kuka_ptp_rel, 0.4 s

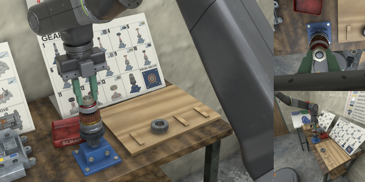R joints -14 49 59 0 72 -164, 678 86 205, 0 0 -100, -4 -100 0, 29. Torso joints 512. Camera 4 316 614, 76 -42 -50, -52 -85 -6

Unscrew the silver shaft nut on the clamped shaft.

PTP_REL {A1 0.02, A2 -0.06, A3 0.08, A4 0.00, A5 -0.01, A6 2.97}
GRIP(42.1)
